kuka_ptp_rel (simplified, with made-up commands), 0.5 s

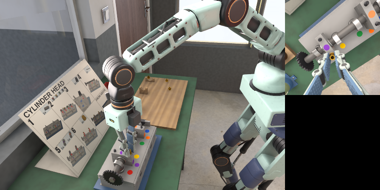R joints -24 50 2 62 -2 68 -113, 602 277 144, 0 0 -100, -64 -77 0, 13. Torso joints 395. Base. Camera 532 778 688, 2 -83 -56, -100 1 -6

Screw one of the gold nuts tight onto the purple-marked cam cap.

PTP_REL {A1 -5.39, A2 0.34, A3 -10.91, A4 -0.24, A5 9.22, A6 0.57, A7 55.21}
GRIP(0.2)
